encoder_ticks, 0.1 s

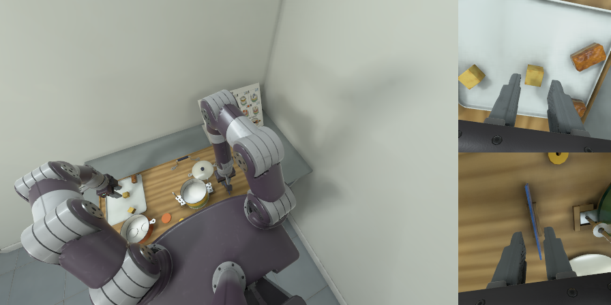R joints -7 34 44 112 -1 -9 11, 300 -157 89, -1 0 -100, 4 100 0, 25. L joints 23 56 31 60 0 34 -116, 496 370 86, 0 0 -100, 100 -6 0, 36. Torso joints 829. Base. Camera 5 -30 890, 47 -24 -85, -45 -89 0
1965,2431,2543,3324,2031,1944,2171,25,2305,2682,2398,2730,2050,2432,729,36,829,0,0,2048

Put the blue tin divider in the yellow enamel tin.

1965,2438,2545,3319,2032,1940,2171,25,2305,2688,2397,2725,2050,2431,729,36,828,0,0,2048
